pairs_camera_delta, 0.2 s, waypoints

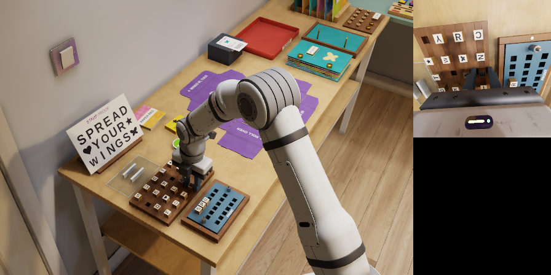R -44 142 1258, -3 73 68, 84 38 -38, 27. Base. Camera 993, 2 -73 -68

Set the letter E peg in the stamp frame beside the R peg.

position x=+0 y=+0 z=+0 rotation rx=+0.1 ry=-0.5 rz=+0.0 grip=-27 | base forward=+0 left=+0 turn_left=+0.0
